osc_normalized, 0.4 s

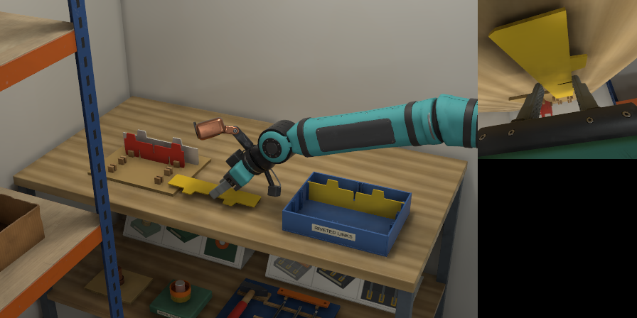R 1002 -45 26, 71 0 -71, 0 100 0, 48. Camera 313 1312 944, 37 -79 -48, -91 -42 -2

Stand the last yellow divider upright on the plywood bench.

[0.000, 0.001, -0.037, 0.000, 0.000, 0.000, 0.31]
